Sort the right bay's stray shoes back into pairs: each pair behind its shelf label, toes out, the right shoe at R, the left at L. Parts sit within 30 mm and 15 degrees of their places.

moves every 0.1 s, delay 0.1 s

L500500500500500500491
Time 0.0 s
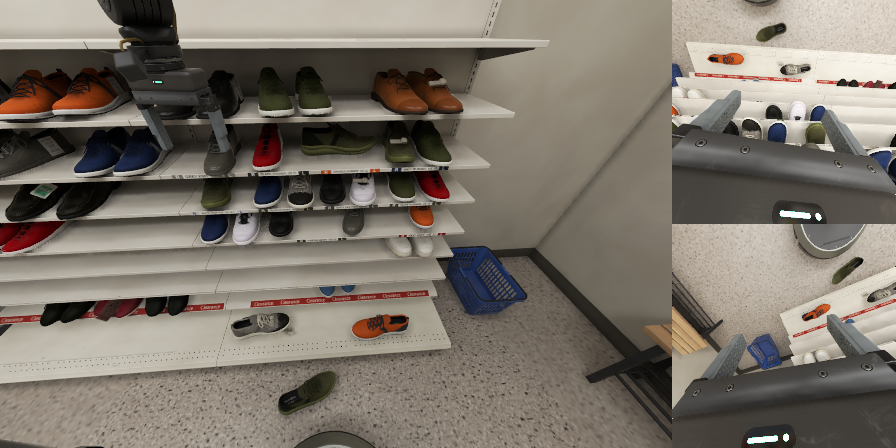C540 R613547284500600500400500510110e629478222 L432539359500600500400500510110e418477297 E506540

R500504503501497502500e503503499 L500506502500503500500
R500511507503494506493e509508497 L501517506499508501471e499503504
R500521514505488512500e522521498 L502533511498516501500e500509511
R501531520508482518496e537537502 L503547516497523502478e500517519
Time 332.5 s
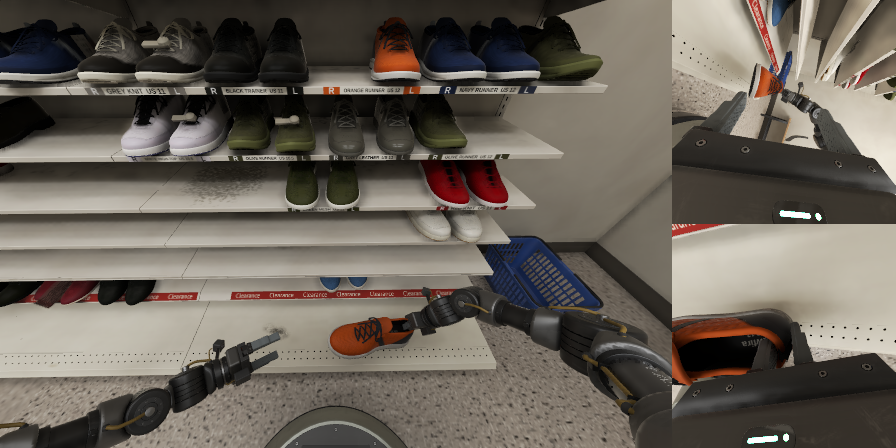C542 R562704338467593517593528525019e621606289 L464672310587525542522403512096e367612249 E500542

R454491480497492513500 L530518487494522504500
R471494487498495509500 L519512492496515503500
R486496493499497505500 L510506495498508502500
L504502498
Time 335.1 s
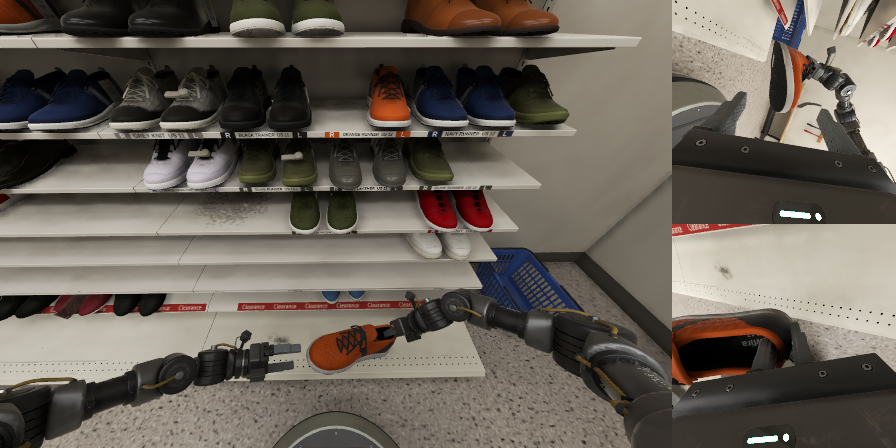C542 R548700332454588511585541532019e620607289 L473676306593531520529405512096e371612260 E500542

R500477499e500478499 L500478500e500478500
R500476499e501478500 L500477500e500478501
R500476499e501478500 L500478500e500478501
R499477500e500478500 L500478500e500478500
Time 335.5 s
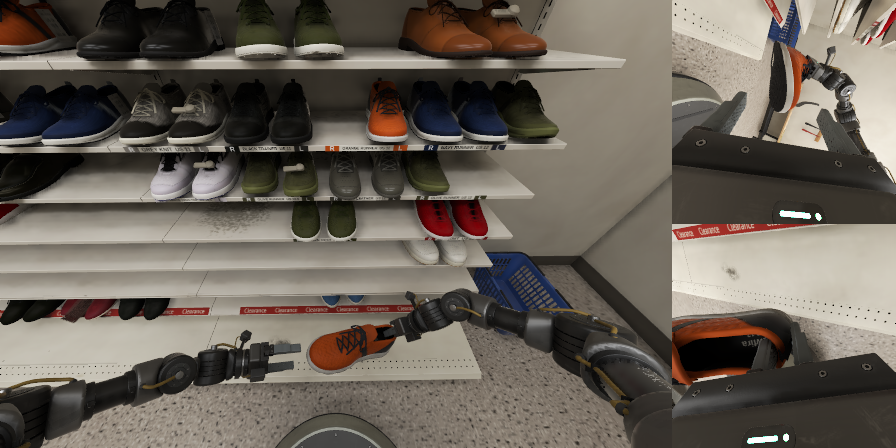C542 R548700332454588510586541532019e620605289 L473675306593531520529405512096e371611260 E500542

R499479500e499479500 L500479499e501479500
R500477500e500478500 L500477500e500478500
R500476499e501478499 L500478500e500478500
R500476500e501478499 L500478500e501479500
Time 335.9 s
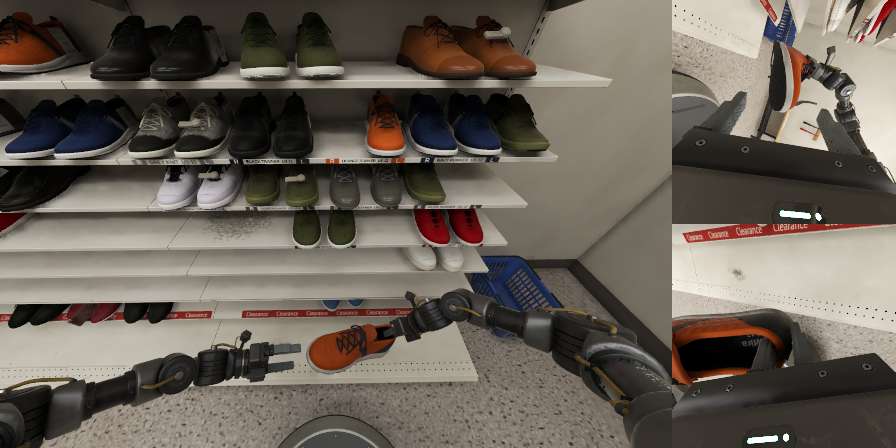C542 R548700332454588510585541532019e620605289 L473675306593531520529405512096e371611260 E500542

R500477499e501478500 L500478500e500478500
R500476500e501478500 L500477500e500478500
R500477500e500478500 L500478500e500478500
R500479499e499479500 L500479499e501479500
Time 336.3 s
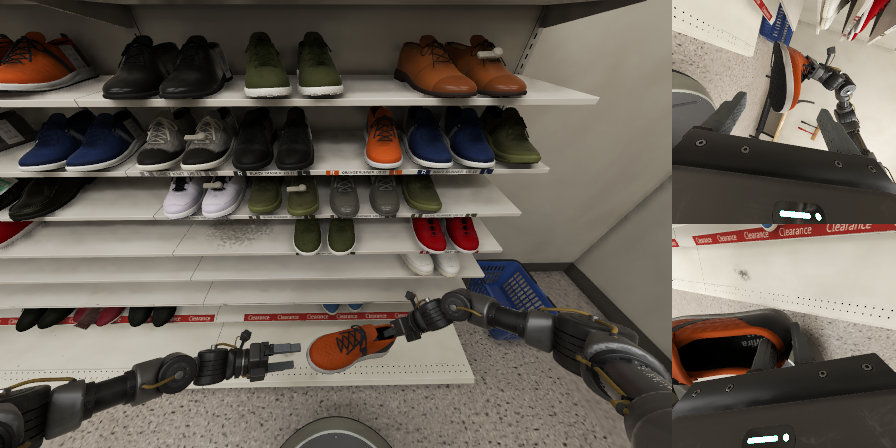C542 R548700332454588511586541532019e620606289 L473675306593531520529405512096e371612260 E500542

R499477500e500478500 L500478499e500478500
R499477499e500478500 L500478500e500478501
R500476500e501478500 L500477500e500478501
R500478499e501479499 L500479500e501479500
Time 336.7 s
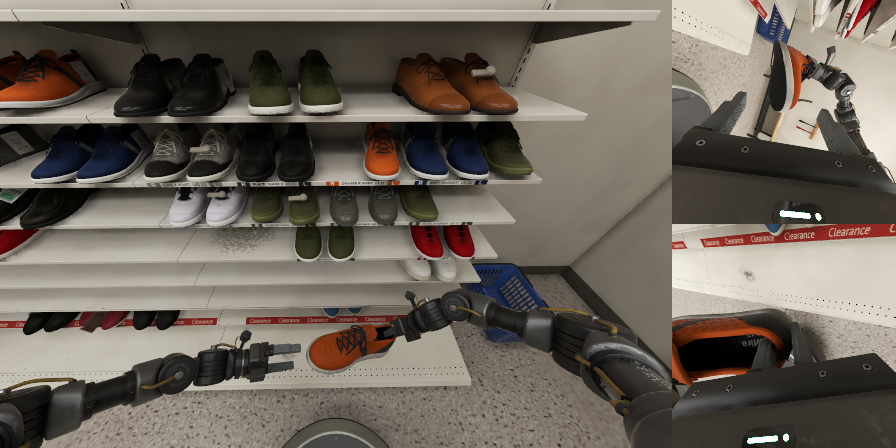C542 R548700332454588511586541532019e620607289 L473676306593531520529405512096e371612260 E500542

R500477500e501478499 L500478500e500479500
R500477499e501478500 L500478500e500479500
R500477500e500479500 L500479500e500479500
R500478499e500479499 L500480500e501479500
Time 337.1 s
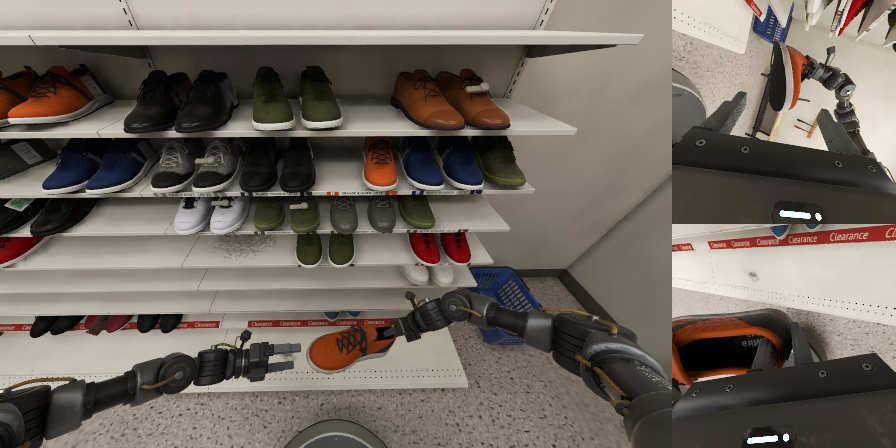C542 R548700332454588511586541532019e620605289 L473675306593531520529405512096e371611260 E500542

R499477500e500478500 L500478499e501478500
R500476500e500477500 L500477500e500477500
R500475500e501477500 L500476500e500477500
R500477499e500478499 L500477500e500478500
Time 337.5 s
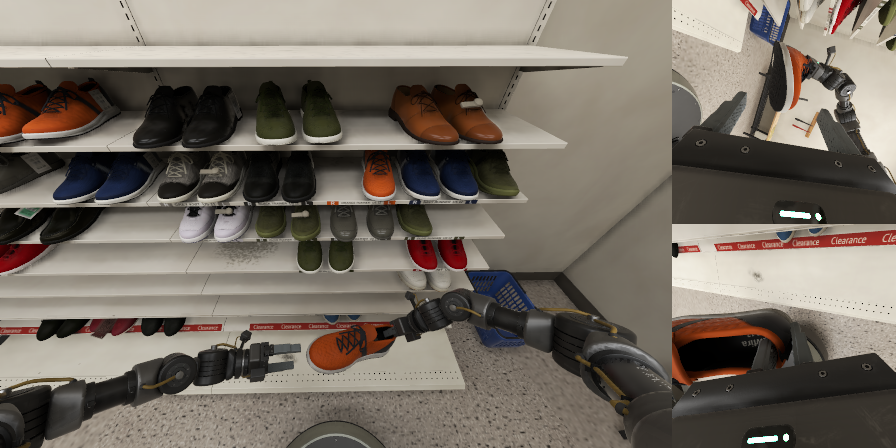C542 R548700332454588510585541532019e620605289 L473676306593531520529405512096e371611260 E500542

R499476500e500478500 L500477499e500477500
R499477499e500478500 L500478499e500478501
R500477500e501478500 L500478500e500479501
R500479499e500479500 L500480500e501480500
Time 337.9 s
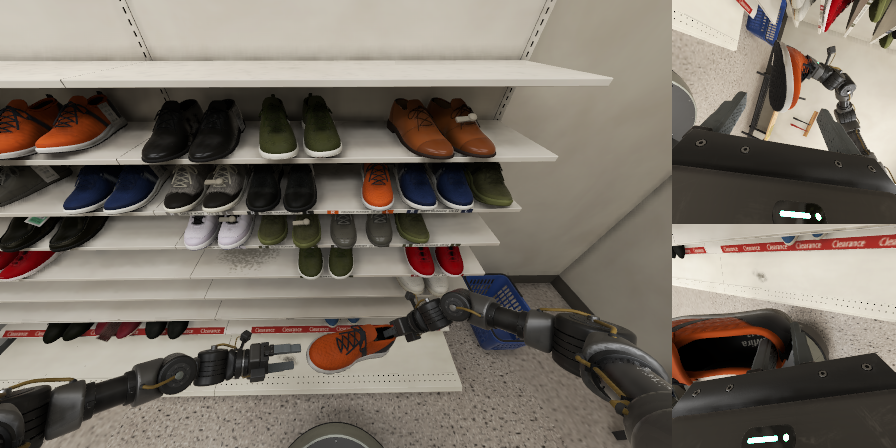C542 R548700332454588511586541532019e619607289 L473676306593531520529405512096e371612260 E500542

R500481500e498480499 L500482500e503481500
R500485499e498484499 L500487500e503484501
R500489499e499488499 L500490500e502488501
R499492500 L500493500
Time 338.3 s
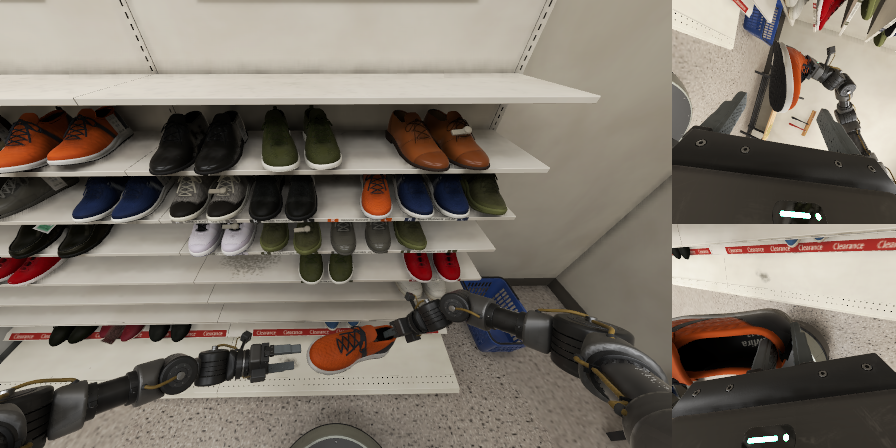C542 R548701332454588510586541532019e619607289 L473677306593531520529405512096e372613260 E500542

hold
hold
hold
R500498499
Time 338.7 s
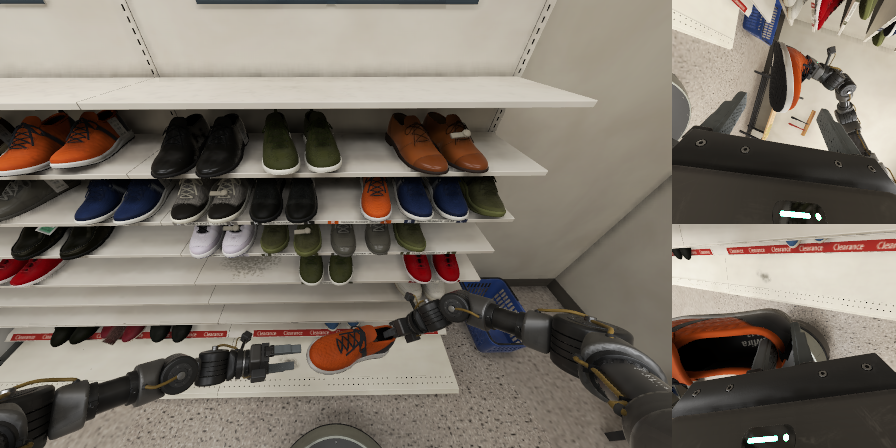C542 R548701332454588511585541532019e619607289 L473677306593531520529405512096e372613260 E500542

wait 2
L510501505500502500500
L521503510500503501497
L529506511
L531509509500501501500
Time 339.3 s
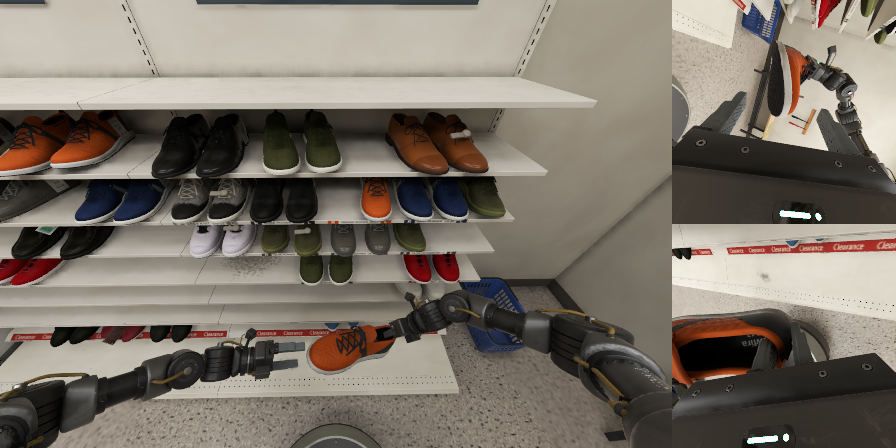C542 R548701332454588511586541532019e619607289 L478678308593531518529405511096e375615263 E500542

L532510506500501500496
L531510505500500500497
L527509504
L523507504
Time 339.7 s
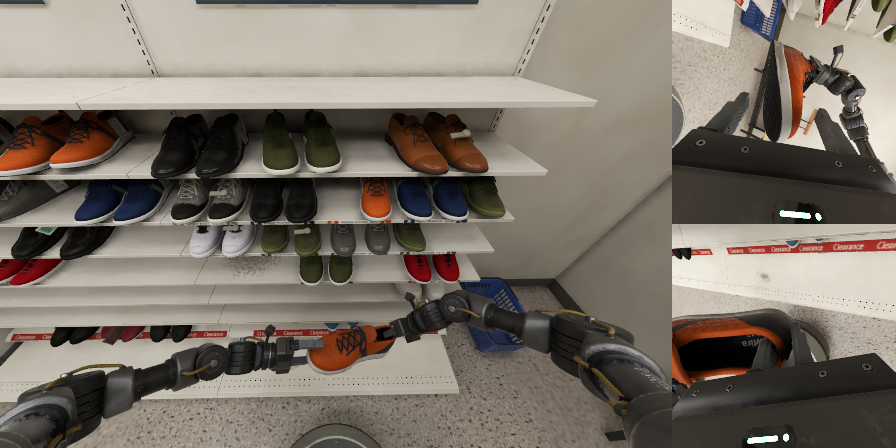C542 R548701332454588511586541532019e619607289 L490682312594531516530405511090e385621268 E500542

L513504502
hold
L500500500
L500499500500500500460
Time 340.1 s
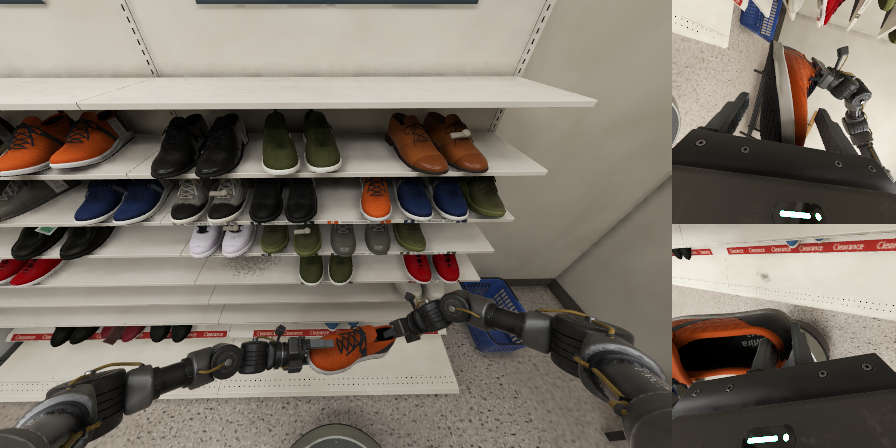C542 R548701332454588511585541532019e619607289 L496684312593531517530405511090e390624269 E500542

L500499500500500500460
L500500500500500500460
L500500500500500500460
L500500499500500500460
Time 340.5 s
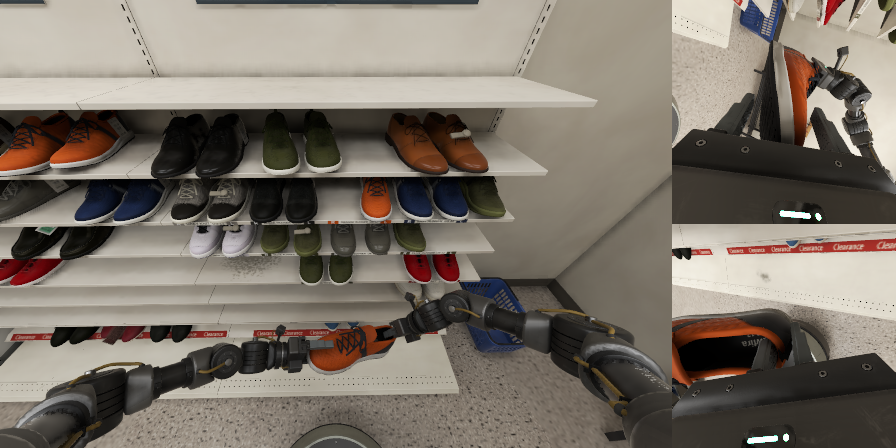C542 R548701332454588511585541532019e619607289 L496684313593531517530405511063e390624270 E500542

L500499499500500500460
L500499500500500500490
L500499500500500500490
L500500500500500500490
hold
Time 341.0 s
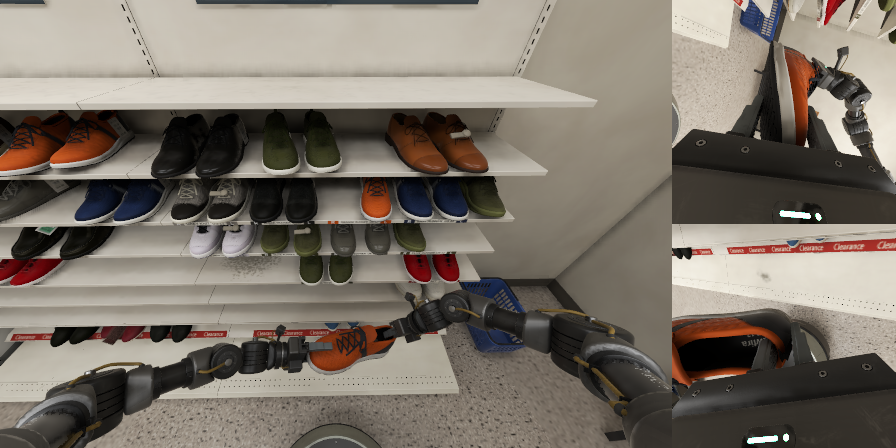C542 R548701332454588510585541532019e619607289 L496684313593532517530405512054e390624270 E500542

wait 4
R500500500500501500526
hold
hold
R500499500
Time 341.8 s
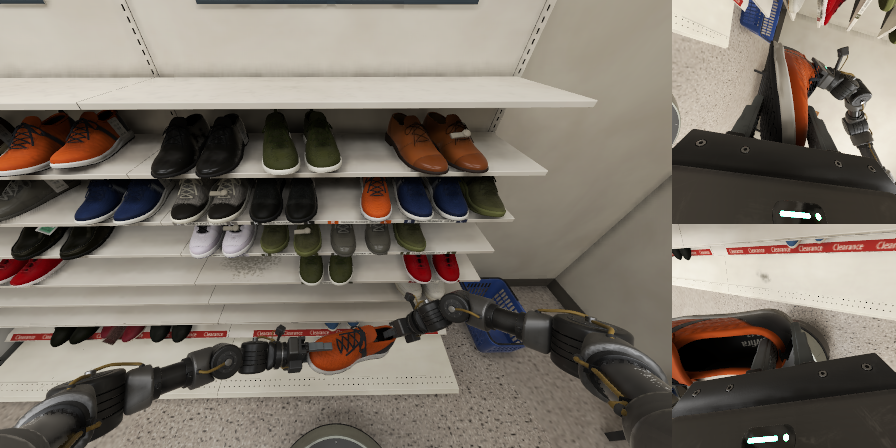C542 R548701332454588511586541532027e619607289 L496684312593532517531406512054e390624269 E500542

hold
hold
R503494499
R509484498
